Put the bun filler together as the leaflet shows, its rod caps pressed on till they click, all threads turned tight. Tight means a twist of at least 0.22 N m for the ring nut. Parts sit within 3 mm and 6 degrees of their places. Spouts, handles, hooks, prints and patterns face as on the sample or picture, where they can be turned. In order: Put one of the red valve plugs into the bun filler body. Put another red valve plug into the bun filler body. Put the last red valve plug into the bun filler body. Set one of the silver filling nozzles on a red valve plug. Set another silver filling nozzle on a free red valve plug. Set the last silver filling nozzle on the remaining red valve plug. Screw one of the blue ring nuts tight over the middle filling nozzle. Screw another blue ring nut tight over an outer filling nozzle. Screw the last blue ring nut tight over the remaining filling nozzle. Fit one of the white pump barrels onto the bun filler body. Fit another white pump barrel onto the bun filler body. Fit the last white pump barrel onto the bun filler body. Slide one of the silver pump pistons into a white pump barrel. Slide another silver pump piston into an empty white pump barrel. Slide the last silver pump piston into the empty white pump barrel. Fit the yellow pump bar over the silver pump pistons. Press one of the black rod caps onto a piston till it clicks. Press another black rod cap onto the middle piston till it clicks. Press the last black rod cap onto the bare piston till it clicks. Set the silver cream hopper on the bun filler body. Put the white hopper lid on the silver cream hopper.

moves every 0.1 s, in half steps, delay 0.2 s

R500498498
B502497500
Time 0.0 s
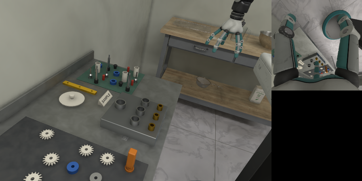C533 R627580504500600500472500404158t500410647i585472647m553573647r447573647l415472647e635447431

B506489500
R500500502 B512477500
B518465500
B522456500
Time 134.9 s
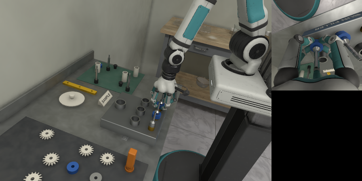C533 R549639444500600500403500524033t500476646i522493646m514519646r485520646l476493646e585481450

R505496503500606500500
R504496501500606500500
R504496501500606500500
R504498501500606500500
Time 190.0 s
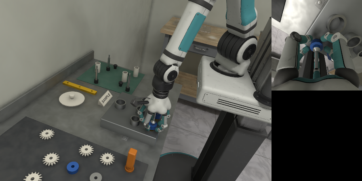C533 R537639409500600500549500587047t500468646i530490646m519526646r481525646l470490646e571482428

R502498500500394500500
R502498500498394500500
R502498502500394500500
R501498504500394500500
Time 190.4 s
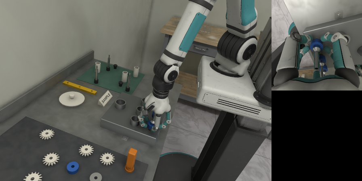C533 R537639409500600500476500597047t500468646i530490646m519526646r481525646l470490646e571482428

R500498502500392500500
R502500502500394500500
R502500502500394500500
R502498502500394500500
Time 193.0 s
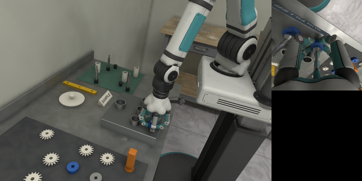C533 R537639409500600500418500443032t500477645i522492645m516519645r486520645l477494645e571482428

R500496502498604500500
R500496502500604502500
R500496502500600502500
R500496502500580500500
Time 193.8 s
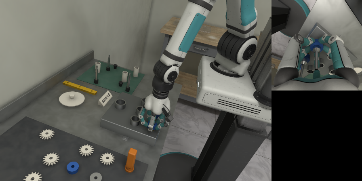C533 R537639409500600500424500565032t500477646i522492645m515519645r486519645l477493646e571483428

R503496503500542500500
R503496503500542502500
R503496503500542502500
R503496503500542500500m468464457l547511456
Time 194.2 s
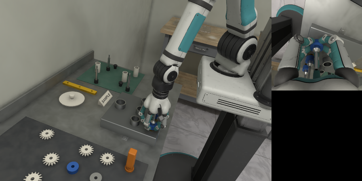C533 R537639409500600500448500586032t500477646i522492645m515519645r486519645l477493646e571483428

R501496504500544500500
R503496503500544500500
R503496503500542500500
R503496503500532500500m467465457l547509457
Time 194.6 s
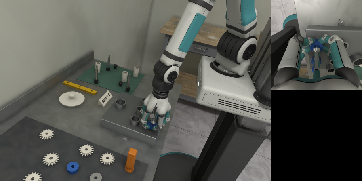C533 R537639409500600500481500598032t500477646i522492645m516519645r486520645l477494645e571483428

R500496502500522500500
R500496502500516500500i457519458m465467457r525460458l548506457
R500496502500516500500
R503496503500516500500
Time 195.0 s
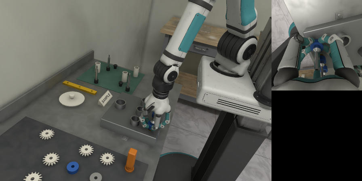C533 R537640409500600500497500600032t500477646i521490645m517517645r488521645l477495645e571483428

R503496503500516500500
R502498502500496500500i458521458m464467457l548504457
R500498502500490500500r523459458
R500498502
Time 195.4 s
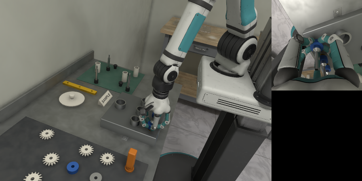C533 R537640409500600500505500600031t500476646i522489645m513520645r489521645l477495645e571483428

Rm474462459
hold
Rt500520489i474512483m485477484r514475483l529505483
Rt500501500i499500500m499500500r500499500l501500500
Rt500499500i500501500m499500500r500500501l500499500
Ri500501500m499500500r500500499l500499500
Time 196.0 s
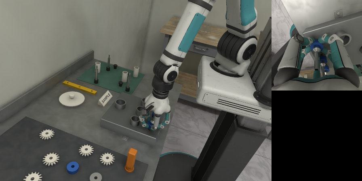C533 R537639409500600500500500600032t500476646i522490645m509522645r487520646l477494646e571483428

Rt500500499i500501499m499500499r500500499l501499499
Rt500500499i500501499m500501499r500500499l501499499
Rt500496499i504500499m502504499r497503499l497498499
Rt500494500i507500500m506504500r495504500l495496500
Ri507500501m507502501r495504501l494496500
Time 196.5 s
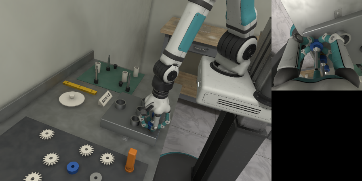C533 R537639409500600500501500600037t500473646i524489646m511525645r486523646l474494646e571483428

Rt500497501i504500501m506500501r497502501l496498501
R502488502l499499501
R502470502
R502446502
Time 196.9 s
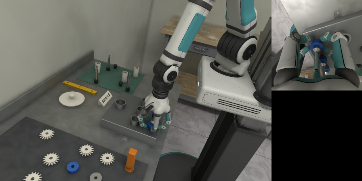C533 R537639409500600500501500600048t500468646i531489646m517527646r481526646l469490646e571482428

R502422502m501500500
R498412517t500503500i498501500m500498500r501498500l503501499
R491418541t500509497i489504496m494490496r507490496l513504495
R480442568t500501500i500501501m500500501r500500501l502501500
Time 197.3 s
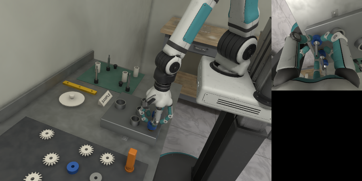C533 R536624410500600500501500600048t500468647i530490646m518526646r481526646l469490647e584475436

R475472590t500503499i497502499m498497499r502497499l504501499
R471494599t500497502i503499502m502503502r497503502l495499502
R472504603
R472506603t500498501i502499501l497499501
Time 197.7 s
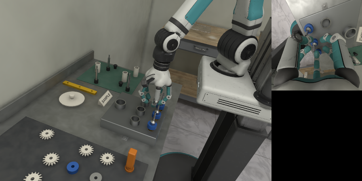C533 R532616425500600499502501600039t500472646i527492645m516522645r484522646l475492645e590472444

R472506603
R470506603r500501500
R470506603
R472508603
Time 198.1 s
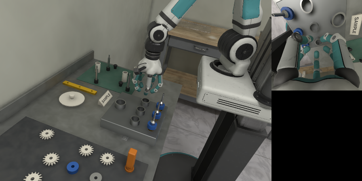C533 R525617449500600499502501600043t500470647i528491646m517524646r482524647l472491646e586473450

R472508603
R470506603
R470506603
R472506603
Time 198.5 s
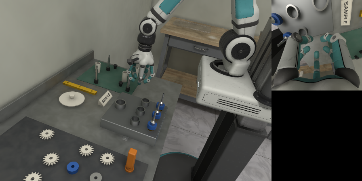C533 R519619468500600499502501600044t500470647i528491646m517524646r482524647l472491646e579476457

R472506603502498502500
R472506603
R472506603
R471506601
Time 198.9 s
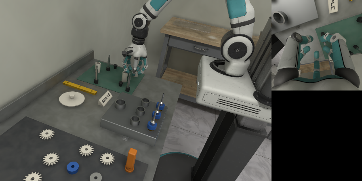C533 R511620493500600500501500600044t500470647i528491646m517524646r482524647l472491646e572481467

R473508600
R476524587
R482548567
R489556541
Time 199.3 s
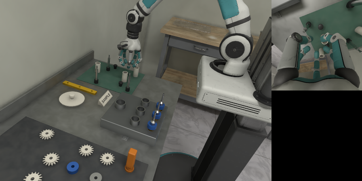C533 R506622512500600500501500600044t500470647i528491646m517524646r482524647l472491646e566487477

R496548517
R500528502
R502510500
hold
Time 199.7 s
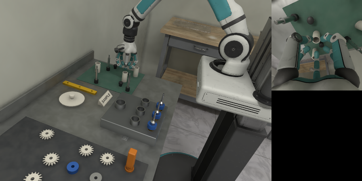C533 R504634520500600500501500600044t500470647i528491646m517524646r482524647l472491646e560494483

hold
hold
R504512499
R506528499
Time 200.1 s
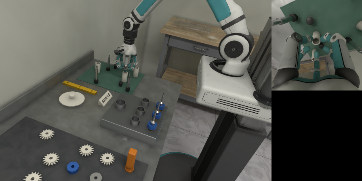C533 R504634520500600500501500600044t500470647i528491646m517524646r482524647l472491646e560494483

R506536499
R504536499500502500500
R502530500
R502522500
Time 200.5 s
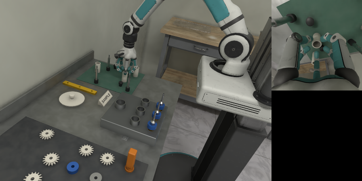C533 R504642519500600500502500600044t500470647i528491646m517524646r482524647l472491646e557498485

R502510500
hold
hold
Rt500504500i497501500m498498500r502497500l503501500
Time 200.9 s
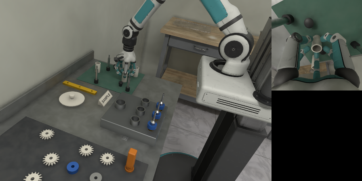C533 R504644519500600500502500600044t500470647i528491646m517524646r482524647l472491646e555500486

Rt500505500i496501500m497496500r503496500l504501500
Rt500505500i496501500
Rt500505500i495502500m497496500r503496500l504501500
Rt500505500i495502500m497496500r503496500l504501500
Rt500505500i495502500m497496500r503496500l504502500
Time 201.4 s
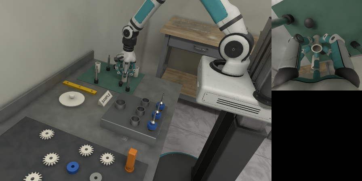C533 R504644519500600500501500600032t500477647i523492647m514520647r486520647l476492646e555500486

Rt500501500i495502500m499498500r503496500l504502500
Rt500502499i499500499r501499499l500500499
Rt500511494i486504492m491487492r509488492l513504493
Rt500521488i474508482m483477482r516477482l525508483
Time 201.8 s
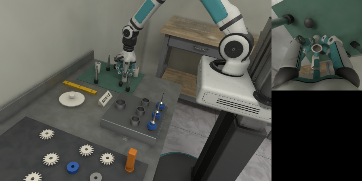C533 R504644519500600500501500600029t500478647i521493647m513518647r487518647l478493646e555500486

Rt500527483i466511475m478471474r521471474l533511476
Ri468511476
Rt500525484m479472475r522472475
Ri469510477
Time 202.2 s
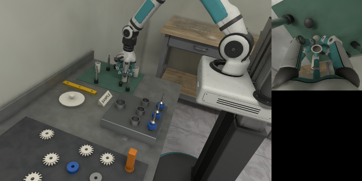C533 R504644519500600500501500600025t500481646i519494645m512517646r487517646l480494645e555500486

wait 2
R502478502
R502454498
R498428484500498500500
R496416466500496498500
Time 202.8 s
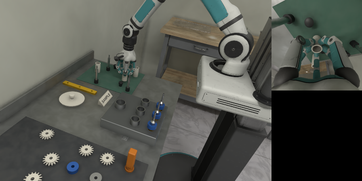C533 R504638519500600500501500600025t500481646i519494645m512517646r487517646l481494645e558497485

R492426438502494498500
R489448412501494496500
R485472397501494496500
R484488393499494496500
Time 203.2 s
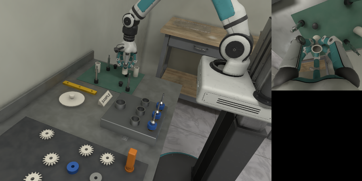C533 R502625507502600501498499600025t500481646i519494645m512517646r487517646l481494645e563488474

R486494392499492496500
R490496392499492496500
R496496390499492496500
R502496391499492496500m478472475r523472475l531510478
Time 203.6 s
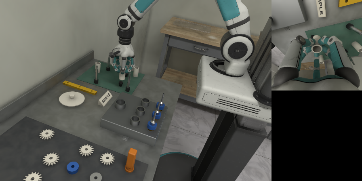C533 R499623483505600502492498600025t500481646i519494645m512517646r487517646l481494645e563486463

R510496391501492496500
R517496394499492496500
R525496394499492496500
R532496396499494494500
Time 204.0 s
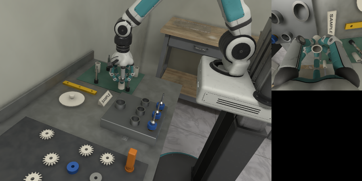C533 R501623457508600503485498599025t500481646i519494645m512517646r487517646l481494645e563484453

R537496398499494494500
R541496399499492496500
R543496400499494496500
R546496404497494497500
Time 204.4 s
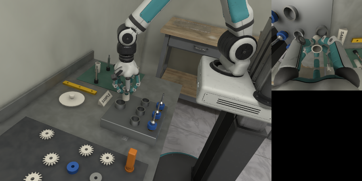C533 R508622437511599504481498598025t500481646i519494645m512517646r487517646l481494645e566482443

R540496413
R533498427500498498500
R522508454500498498500i469510478m477472474r524473474
R512518479
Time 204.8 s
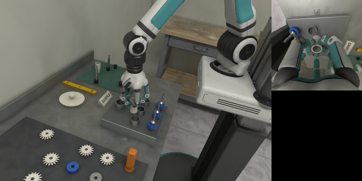C533 R517622416513599505477498597025t500481646i519494645m512517646r487517646l481494645e570481436

R505514497
R502504502
hold
hold
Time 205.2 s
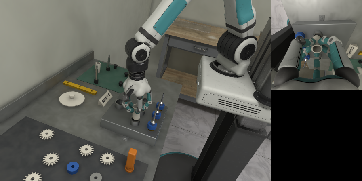C533 R518625415513599504477499597025t500481646i519494645m512517646r487517646l481494645e568482434

R500500502
R500504500
R500508500500500502500
R502508502
R502504502500498500500
